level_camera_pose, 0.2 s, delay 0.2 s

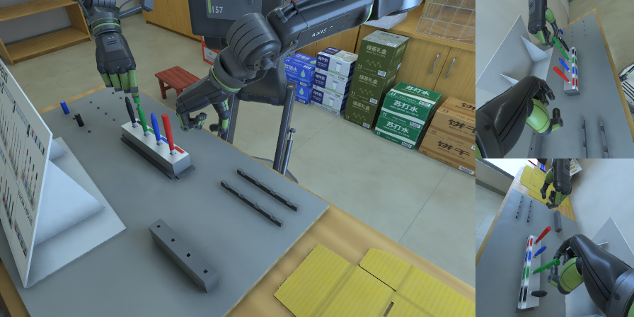R -255 369 653, 3 100 -4, 39 -5 -92, 3, tips 17 33 106, 18 58 108, 6 45 63, -10 43 56, -22 42 51. L -77 375 511, 0 100 1, 96 0 -29, 10, tips 17 -29 107, 18 -65 108, 7 -44 74, -10 -40 66, -22 -39 60. Base. Camera 1361, -2 66 75, 100 3 0
R436592413503600496539495408003t500500500i500500500m500500500r500500500l500500500 L481594378500600501596500471010t500500500i500500500m500500500r500500500l500500500 B500500500

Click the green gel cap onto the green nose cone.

R436595413503600496539495408000t501513493i503485491l501499500 Ll500499500
